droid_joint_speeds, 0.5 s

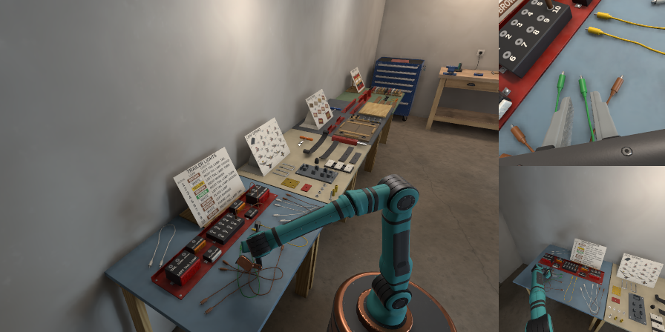R joints -8 7 105 -46 74 -75, 726 -67 898, 10 -69 -72, -99 -14 0, 23. Base. Camera 760 895 1859, -3 -87 -49, -100 4 -1

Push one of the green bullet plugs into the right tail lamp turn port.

[0.12, 0.06, 0.11, -0.07, -0.20, 0.04, 0.79, 0.000, 0.000, 0.000]
